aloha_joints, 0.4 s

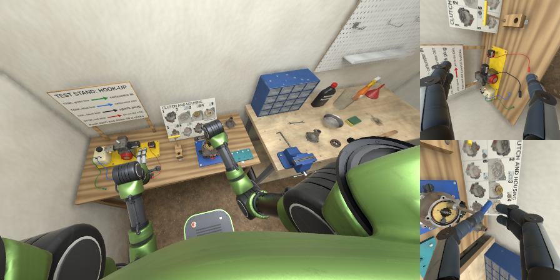R joints -17 5 111 -2 -102 9, 595 -87 1138, 80 11 -60, 59 7 80, 21, tips 0 -20 145, 12 19 147, -12 19 147. L joints 4 -18 136 0 -108 0, 446 247 1147, 76 5 -64, -64 -4 -77, 126, tips 0 75 145, 12 -74 147, -12 -74 147. Torso joints 842. Base. Head -12 58. Camera 99 -14 1834, 52 -11 -85, -21 -98 0
[0.076, -0.309, 2.376, 0.003, -1.893, -0.006, 1.00, 0.000, 0.075, 0.145, 0.012, -0.074, 0.147, -0.012, -0.074, 0.147, -0.296, 0.086, 1.933, -0.034, -1.785, 0.161, 0.17, 0.000, -0.020, 0.145, 0.012, 0.019, 0.147, -0.012, 0.019, 0.147, 0.842, 0.000, 0.000, 0.000, -0.208, 1.014]

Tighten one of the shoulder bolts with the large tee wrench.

[0.074, -0.308, 2.374, 0.001, -1.893, -0.004, 1.00, 0.000, 0.075, 0.145, 0.012, -0.074, 0.147, -0.012, -0.074, 0.147, 0.025, 0.240, 1.730, 0.235, -1.869, -1.104, 0.17, 0.000, -0.019, 0.145, 0.012, 0.019, 0.147, -0.012, 0.018, 0.147, 0.842, 0.000, 0.000, 0.000, -0.208, 1.014]
